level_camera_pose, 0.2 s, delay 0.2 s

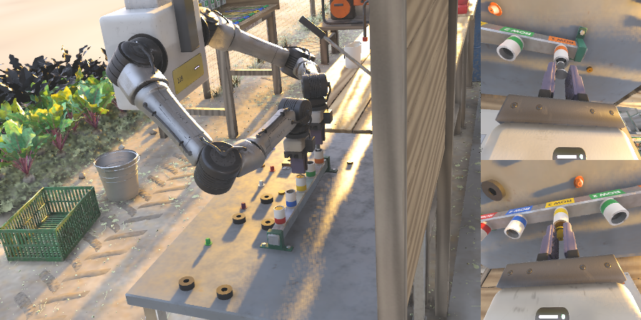R 88 714 1522, 0 100 0, 38 0 92, 12. L 161 702 1697, 0 100 0, 38 0 93, 20. Camera 837, -5 40 91, 99 12 0
R522678630500600500538500592012 L540676674500600500538500593020

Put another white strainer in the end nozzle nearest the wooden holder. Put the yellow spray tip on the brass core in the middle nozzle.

R522681631500600500538500592027 L540682674500600500538500593017
